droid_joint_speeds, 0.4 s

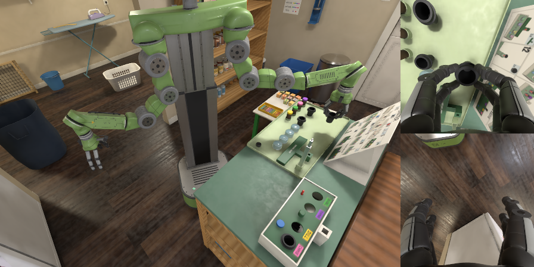R joints 74 -9 51 76 105 165 36, 189 -583 107, 0 0 -100, 100 -10 0, 126, tips 18 -74 147, 18 74 147, -18 74 147, -18 -74 147. L joints 68 24 53 28 133 130 -73, 282 706 141, 0 1 -100, 73 68 1, 27, tips 19 20 147, 18 -22 147, -18 -22 147, -18 21 146. Torso joints 686. Base. Camera 955 -158 853, -72 11 -69, 23 97 -8

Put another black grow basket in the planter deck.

[0.00, 0.00, 0.00, 0.00, 0.00, 0.00, 0.00, 0.00, 0.000, 0.000, 0.000, 0.000, 0.000, 0.000, 0.000, 0.000, 0.000, 0.000, 0.000, 0.000, -0.44, -0.26, 0.25, 0.13, -0.16, 0.23, 0.20, 0.90, 0.000, 0.000, 0.000, 0.000, 0.000, 0.000, 0.000, 0.000, 0.000, 0.000, 0.000, 0.000, 0.000, 0.000, 0.000, 0.000]
